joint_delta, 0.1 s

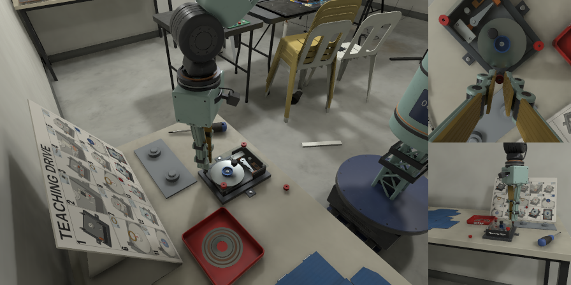R joints 14 57 76 0 47 36, 949 -226 854, 0 0 -100, 76 65 0, 14. Torso joints 130. Base. Camera 1180 197 1360, -39 -62 -68, -84 55 -3

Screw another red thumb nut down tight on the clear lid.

R500500501499500706493 B500500500
